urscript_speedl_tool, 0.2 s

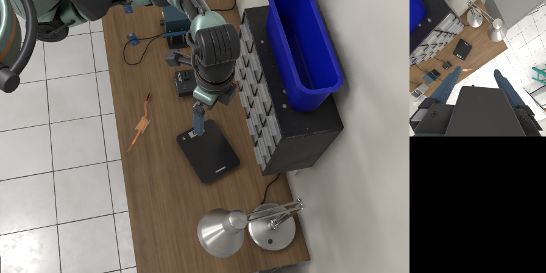R 45 810 394, 0 100 0, -51 0 -86, 80. Camera 2342, 4 92 39, 100 -4 0

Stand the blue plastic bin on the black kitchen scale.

speedl(in_tool([0.007, -0.064, -0.005, -0.02, 0.07, -0.56]), a=5)
rq_move(13)
